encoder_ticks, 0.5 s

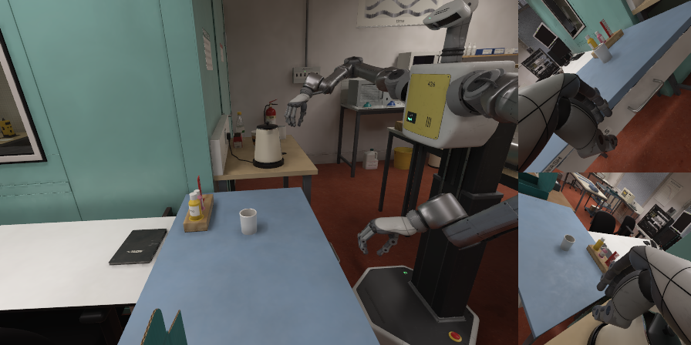R joints 57 99 -63 137 70 -34 32, 541 -308 1131, 11 8 -99, 81 57 14, 24, tips 15 30 134, 25 70 135, 6 71 135, -11 71 132. L joints 40 81 -111 123 -52 -46 127, 400 299 842, 25 -8 -97, -91 32 -26, 30, tips 15 -28 134, 25 -74 135, 6 -74 136, -11 -74 131. Torso joints 801. Base. Camera 764 966 1381, -2 -93 -36, -100 4 -4
2692,3171,1335,3605,2847,1660,2411,24,15,30,134,25,70,135,6,71,135,-11,71,132,2507,2972,785,3447,1453,1521,3497,30,15,-28,134,25,-74,135,6,-74,136,-11,-74,131,801,0,0,2048

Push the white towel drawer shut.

2692,3171,1335,3605,2847,1660,2411,24,15,30,134,25,71,135,6,72,135,-11,71,132,2507,2970,784,3448,1454,1518,3495,30,14,-28,135,25,-74,136,6,-74,135,-11,-74,131,801,0,0,2048
